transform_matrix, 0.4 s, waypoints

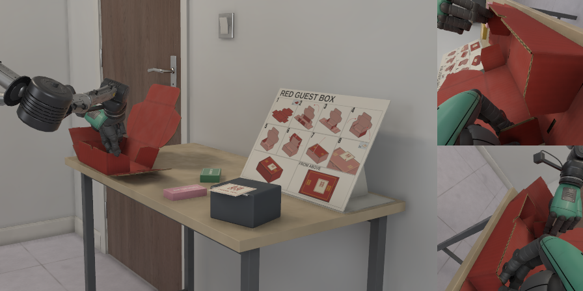R 511 -112 821, 28 -1 -96, 7 100 1, 0, tips 17 40 123, 24 55 124, 6 44 120, -10 40 60, -21 40 55. L 623 112 809, 68 -4 -73, 4 100 -1, 0, tips 14 -40 124, 20 -52 126, 6 -52 125, -10 -40 62, -21 -40 56. Base. Camera -214 -1623 1146, 58 80 -18, 81 -59 1
right matrix: -0.957 0.065 0.284 0.511 0.065 0.998 -0.009 -0.112 -0.284 0.010 -0.959 0.821; gripper: 0.000; thumb: 0.017 0.040 0.123; index: 0.024 0.055 0.124; middle: 0.006 0.044 0.120; ring: -0.010 0.040 0.060; little: -0.021 0.040 0.055
left matrix: -0.733 0.038 0.679 0.623 0.019 0.999 -0.035 0.112 -0.680 -0.013 -0.733 0.809; gripper: 0.000; thumb: 0.014 -0.040 0.124; index: 0.020 -0.052 0.126; middle: 0.006 -0.052 0.125; ring: -0.010 -0.040 0.062; little: -0.021 -0.040 0.056
base: 0.000 0.000 0.000

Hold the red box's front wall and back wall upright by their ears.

right matrix: -0.998 0.002 0.069 0.524 0.002 1.000 -0.001 -0.114 -0.069 -0.001 -0.998 0.805; thumb: 0.018 0.065 0.112; index: 0.021 0.045 0.120; middle: 0.005 0.040 0.119; ring: -0.010 0.041 0.057; little: -0.021 0.041 0.052
left matrix: -0.519 0.024 0.854 0.608 -0.008 0.999 -0.032 0.110 -0.855 -0.024 -0.519 0.801; thumb: 0.018 -0.067 0.112; index: 0.019 -0.035 0.119; middle: 0.005 -0.042 0.118; ring: -0.010 -0.041 0.058; little: -0.021 -0.041 0.053
